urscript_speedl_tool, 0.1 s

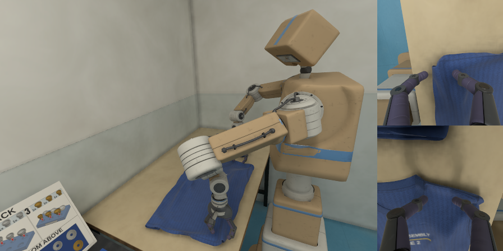R 277 653 1150, 0 100 0, 86 0 -51, 49, tips 0 -33 146, 0 32 146. L 70 651 589, 0 100 0, -89 0 45, 49, tips 0 33 146, 0 -33 146. Base. Camera 692, -3 31 95, 100 9 0

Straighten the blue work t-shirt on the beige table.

speedl(in_tool([-0.003, -0.001, 0.034, 0.00, 0.00, 0.00]), a=5) # right
rq_move(157) # right
set_thumb([0.000, 0.000, 0.000]) # right
set_index([0.000, 0.000, 0.000]) # right
speedl(in_tool([-0.002, -0.004, 0.035, 0.00, 0.00, 0.00]), a=5) # left
rq_move(157) # left
set_thumb([0.000, 0.000, 0.000]) # left
set_index([0.000, 0.000, 0.000]) # left
set_base([0.000, 0.000, 0.00])
